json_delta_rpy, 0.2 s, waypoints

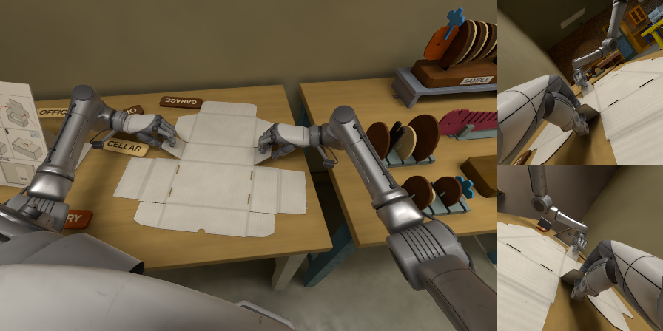R 587 168 33, -15 58 -80, -19 77 60, 0, tips 18 40 123, 19 57 124, 7 47 80, -11 43 72. L 505 445 34, 18 -57 -80, -25 76 -60, 0, tips 18 -40 122, 20 -56 123, 7 -47 79, -11 -43 71. Base. Head 22 54. Camera 124 31 626, 55 22 -81, 38 -93 0

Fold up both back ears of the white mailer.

{"right": {"position": {"x": -3.6, "y": 10.8, "z": 6.8}, "rotation": {"roll": -8.6, "pitch": -2.1, "yaw": 0.2}, "thumb": {"thumb_x": 2.0, "thumb_y": 16.1, "thumb_z": -6.6}, "index": {"index_x": 2.7, "index_y": -12.2, "index_z": -7.2}, "middle": {"middle_x": 0.0, "middle_y": -0.1, "middle_z": -3.9}, "ring": {"ring_x": 0.0, "ring_y": 0.0, "ring_z": -2.9}}, "left": {"position": {"x": 2.9, "y": -10.5, "z": 6.7}, "rotation": {"roll": 8.2, "pitch": 2.3, "yaw": 0.2}, "thumb": {"thumb_x": 2.0, "thumb_y": -16.0, "thumb_z": -6.6}, "index": {"index_x": 2.5, "index_y": 11.0, "index_z": -6.5}, "middle": {"middle_x": 0.0, "middle_y": 0.3, "middle_z": -3.4}, "ring": {"ring_x": 0.0, "ring_y": 0.0, "ring_z": -2.4}}, "head": {"pan": -0.1, "tilt": -0.1}}
